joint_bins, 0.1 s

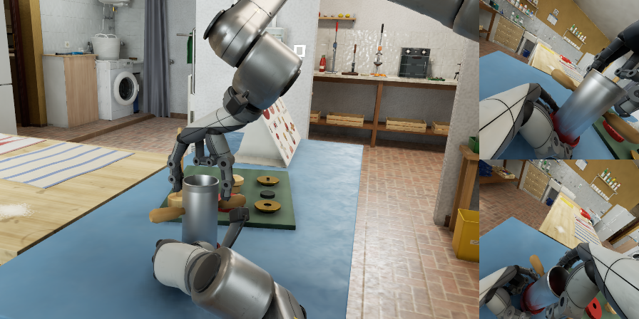R joints 104 49 -107 111 -118 68 -70, 589 -135 137, 0 -1 -100, 95 -30 0, 73, tips 11 6 134, 25 95 136, 7 95 135, -11 44 71. L joints 30 23 -61 97 1 -24 117, 592 -121 26, -2 -92 -39, -100 1 4, 46, tips 12 -8 134, 16 -91 135, 7 -48 67, -11 -47 60. Torso joints 780. Base. Camera 395 511 381, 19 -94 -27, -98 -21 4

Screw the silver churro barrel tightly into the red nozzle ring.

127 137 124 128 126 98 89 179 128 128 128 128 128 128 128 128 128 128 128 128 128 128 128 128 128 128 128 76 128 128 128 128 128 128 128 128 128 128 128 128 128 128 128 128
